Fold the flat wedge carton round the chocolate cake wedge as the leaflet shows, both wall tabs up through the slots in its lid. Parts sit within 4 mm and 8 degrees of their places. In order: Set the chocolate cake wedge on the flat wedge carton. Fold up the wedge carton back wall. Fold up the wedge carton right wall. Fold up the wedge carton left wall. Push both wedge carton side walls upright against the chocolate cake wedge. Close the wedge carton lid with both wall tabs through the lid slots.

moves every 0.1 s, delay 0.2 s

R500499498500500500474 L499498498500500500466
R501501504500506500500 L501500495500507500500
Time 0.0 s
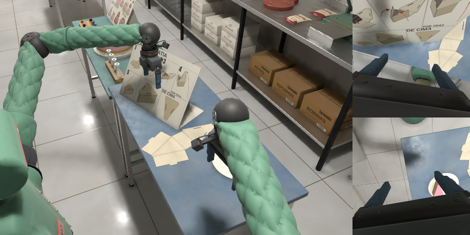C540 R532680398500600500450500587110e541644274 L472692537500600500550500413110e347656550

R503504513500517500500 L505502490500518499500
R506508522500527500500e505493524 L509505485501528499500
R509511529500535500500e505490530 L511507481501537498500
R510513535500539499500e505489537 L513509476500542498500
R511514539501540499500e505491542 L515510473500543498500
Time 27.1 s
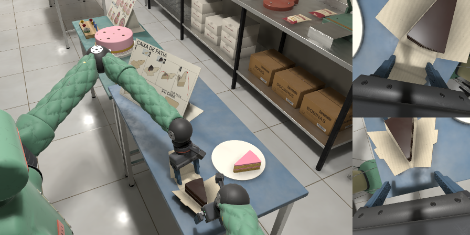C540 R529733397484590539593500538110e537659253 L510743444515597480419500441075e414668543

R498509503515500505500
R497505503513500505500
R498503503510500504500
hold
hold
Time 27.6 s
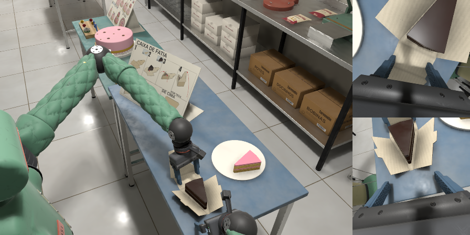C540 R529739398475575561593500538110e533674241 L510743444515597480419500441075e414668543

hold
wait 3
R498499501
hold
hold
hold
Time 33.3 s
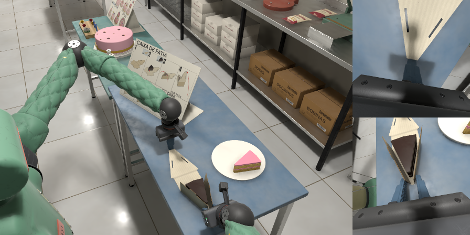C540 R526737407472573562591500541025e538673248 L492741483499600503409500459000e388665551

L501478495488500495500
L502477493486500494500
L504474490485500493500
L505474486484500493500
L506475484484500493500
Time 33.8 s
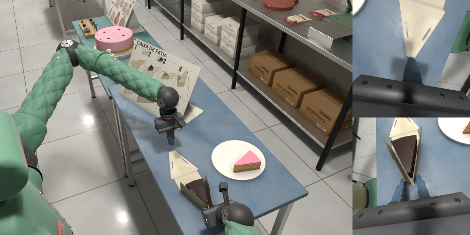C540 R526737407472573562591500541025e538673248 L493730480508598482409500459000e379667553

L506480484486500494500e496507502
L505483487487500494500
L501487495488500495500
L497494504491500496500
L493505513
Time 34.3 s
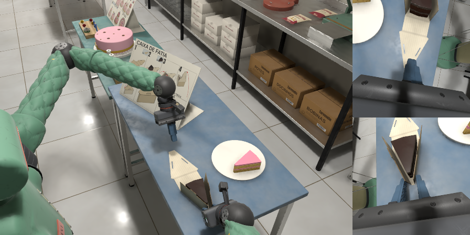C540 R526737407472573562591500541025e538673248 L497719473519588457409500459000e372672554

L490517520498500499500
L490526519e488514502
L492527515e493510501
L496517508e498508501
L498504502
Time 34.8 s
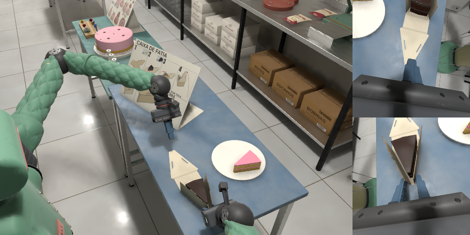C540 R526737407472573562591500541025e538673248 L493727481522585451409500459000e363679555

hold
L499498499
L499500499501500501540
L500503498506500503540
L502507496512500505540
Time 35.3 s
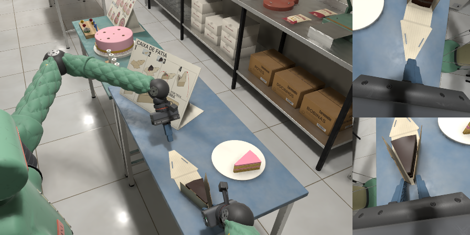C540 R526737407472573562591500541025e538673248 L492730482521585452409500459000e363679556

L503511493517500507525
L502514492521500508500e544480493
L501516495522500509500e546477491
L499517498522500510500
L498514501519500508500
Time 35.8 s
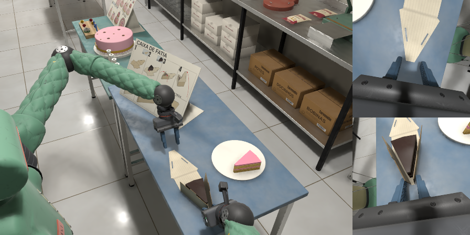C540 R526737407472573562591500541025e538673248 L493735480512596474409500459046e376673554

L498509503515500506500
L498507502508500504500
L498506500503500501500
L499503501
L499500500500500500485
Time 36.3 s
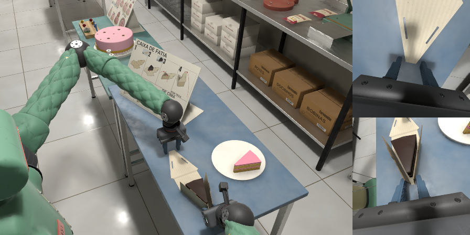C540 R526737407472573562591500541025e538673249 L493743480499600503409500459046e392665550

L499500500
hold
hold
L499499500
L499497500502500500496
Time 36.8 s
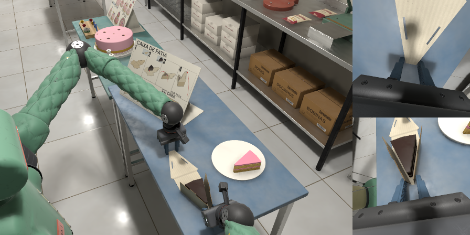C540 R526737407472573562591500541025e538673248 L493744480498600504409500459034e392666550

L499493500505500502500
L499487499508500504500e518484492
L500482498512500505500
L501476496516500507500
L502472494519500508500
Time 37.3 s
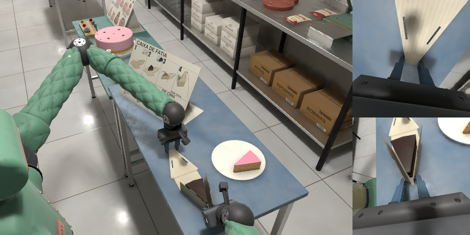C540 R526737407472573562591500541025e538673248 L493739480493599516409500459034e399659547

L502470491522500510500
L503470489523500510500e552461461
L505470486523500510500e552448450
L506472484523500510500e550441440
L505476484520500509500e544447438
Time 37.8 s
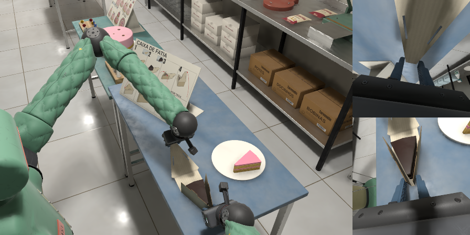C540 R526737407472573562591500541025e538673248 L495724475477582553409500459033e422637528

L505480486517500507500e536458442
L503486490513500505500e528472454
L501491494508500504500e520484467
L500495498504500502500e512493482
L499498499
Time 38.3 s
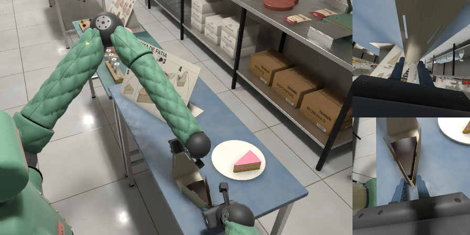C540 R526737407472573562591500541025e538673249 L498716469468560573409500459033e437615502

hold
hold
hold
L500493497498500499500
L502487494496500498500
L503483491494500497500
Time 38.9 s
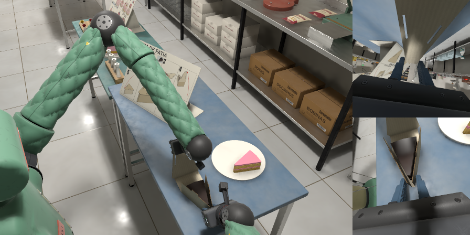C540 R526737407472573562591500541025e538673249 L498715468467559574409500459033e437614500

L503484490494500497513
L501490494
hold
hold
L498500501498500499500
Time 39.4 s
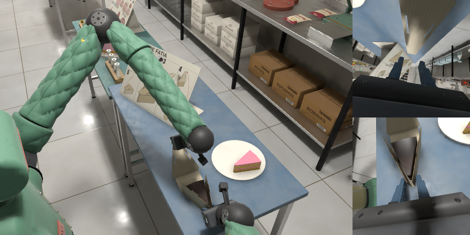C540 R526737407472573563591500541025e538673249 L500709464470566569409500459046e434612501

L496500505492500496500
L494501510484500493460e475510530
L491504516477500490460e459512541
L490507519473500488460e450523550
L490511519472499487479e446538556
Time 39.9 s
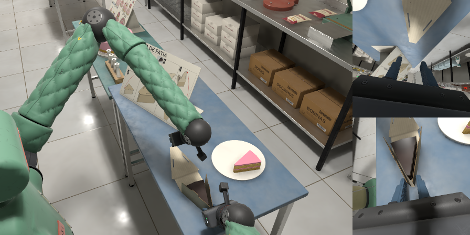C540 R526737407472573563591500541025e538673249 L499710467475578557409500459031e421615514

L491514519471499487500e446547554
L492516518471500487500e444553551
L492519516469500486500e442560547
L492522514468500486500e442564540
L493523512469500486500e446564532
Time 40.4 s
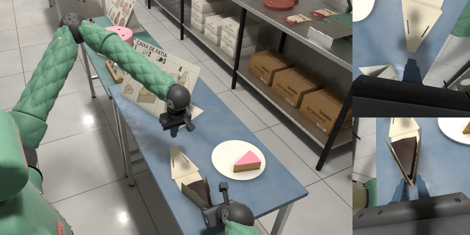C540 R526737407472573563591500541025e538673249 L495716476495599513409500459000e395633538

L495524509471500487500e454561524
L497521505476500489500e467549515
L498516502482500492500e480533508
L499509500489500495500e490523505
L500503499496500498500e500509502
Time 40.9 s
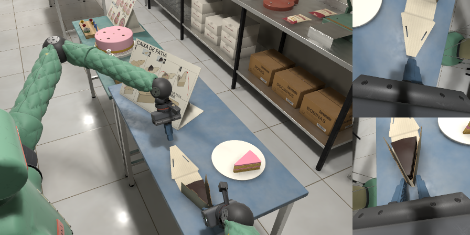C540 R526737407472573562591500541025e538673248 L492730482519588457409500459000e364666554

hold
hold
L499498499
hold
hold
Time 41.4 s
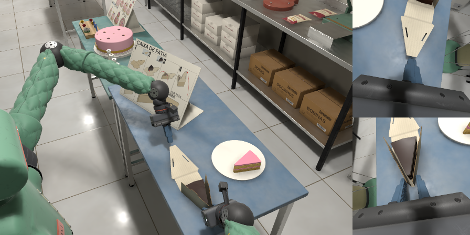C540 R526737407472573562591500541025e538673249 L492732482522585451409500459000e363668554

L499498499
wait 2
L499500499
L500506500500501500500
L500513501
L501516499
L501515495
L503509491
